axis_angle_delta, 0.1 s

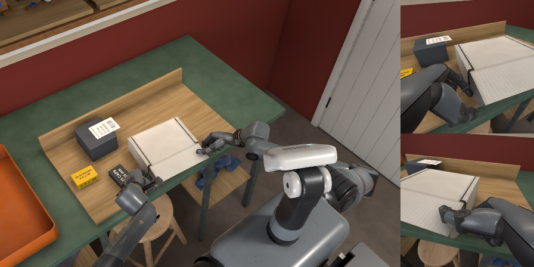R 510 -224 41, 4 54 -84, 100 -8 0, 0, tips 81 51 100, 25 68 124, 6 44 75, -13 40 67. L 531 20 48, -5 -52 -85, -100 9 0, 11, tips 17 -27 124, 25 -66 125, 6 -44 75, -13 -40 67. Base. Camera -96 396 1167, 48 -45 -76, -63 -77 6

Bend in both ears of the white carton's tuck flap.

right position: 0.0 0.1 -0.4; rotation: -0.73 0.68 0.02 0.4; gripper: 0.1; thumb: 0.0 -1.2 0.3; index: 0.0 -0.5 0.0; middle: 0.0 0.0 -0.1; ring: 0.0 0.0 0.0
left position: 0.1 -0.1 0.0; rotation: -0.58 -0.05 -0.82 0.1; gripper: 1.0; thumb: 0.0 0.0 0.0; index: 0.1 0.1 0.0; middle: 0.0 0.0 -0.1; ring: 0.0 0.0 0.0
base: 0.0 0.0 0.0
